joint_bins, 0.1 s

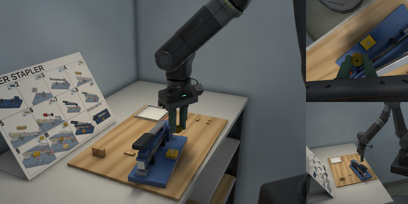R joints -45 33 101 0 46 -151, 401 249 950, 0 0 -100, -28 96 0, 25. Torso joints 489. Base. Camera -324 558 1349, 88 -28 -38, -31 -95 -1

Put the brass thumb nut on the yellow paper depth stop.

123 131 129 128 123 131 37 128 128 128 128
